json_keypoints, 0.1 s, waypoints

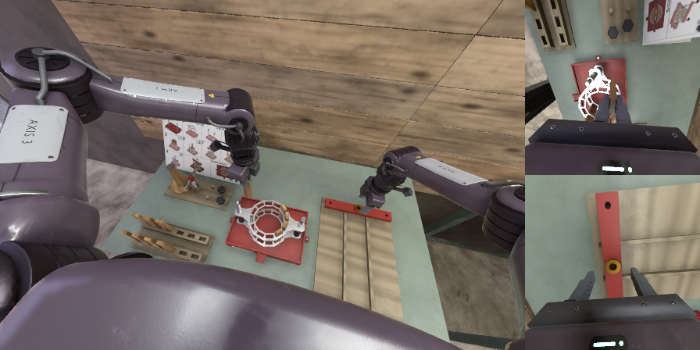R 577 -294 85, 0 0 -100, -100 -1 0, 66. L 452 161 256, 0 0 -100, 98 -18 0, 11. Base. Camera 128 18 790, 56 15 -82, 26 -97 0
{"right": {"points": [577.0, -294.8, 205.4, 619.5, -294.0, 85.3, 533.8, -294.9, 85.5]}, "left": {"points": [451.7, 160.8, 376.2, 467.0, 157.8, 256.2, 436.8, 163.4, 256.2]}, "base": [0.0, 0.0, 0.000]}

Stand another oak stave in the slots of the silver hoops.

{"right": {"points": [576.2, -292.9, 205.8, 618.7, -292.1, 85.7, 533.0, -294.1, 85.9]}, "left": {"points": [456.7, 110.6, 388.0, 466.5, 108.3, 268.0, 447.0, 112.6, 268.0]}, "base": [0.0, -0.1, 0.000]}
